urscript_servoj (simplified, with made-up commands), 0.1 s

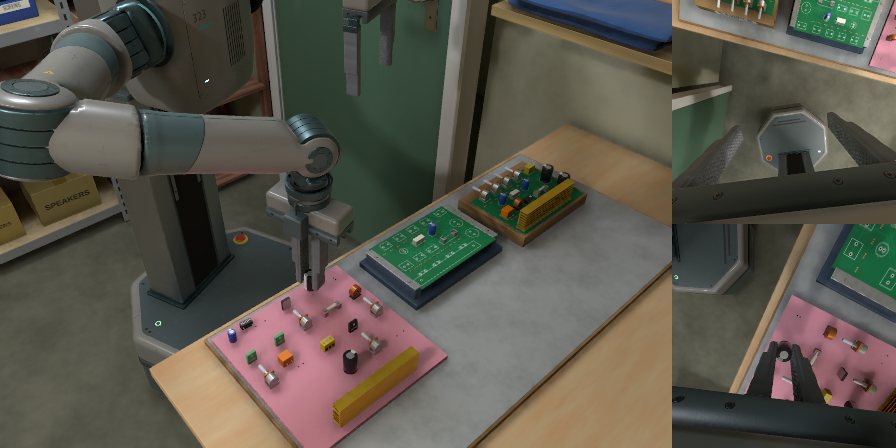R joints 112 57 -122 114 -82 74 -33, 527 -344 59, -5 0 -100, 100 -8 -5, 20. L joints 109 17 -82 109 -68 96 -85, 472 -2 264, 0 0 -100, 0 -100 0, 128. Torso joints 598. Base. Camera 910 -940 753, -37 67 -64, 88 47 -2
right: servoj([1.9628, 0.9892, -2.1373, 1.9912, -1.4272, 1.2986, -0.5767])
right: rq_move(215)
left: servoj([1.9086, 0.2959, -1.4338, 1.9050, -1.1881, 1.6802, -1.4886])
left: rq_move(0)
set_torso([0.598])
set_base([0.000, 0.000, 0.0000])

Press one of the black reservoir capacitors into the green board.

right: servoj([2.0034, 0.9418, -2.1381, 1.9995, -1.4237, 1.2842, -0.4194])
right: rq_move(254)
left: servoj([1.9096, 0.2969, -1.4329, 1.9048, -1.1868, 1.6810, -1.4893])
set_base([0.000, 0.000, -0.0001])
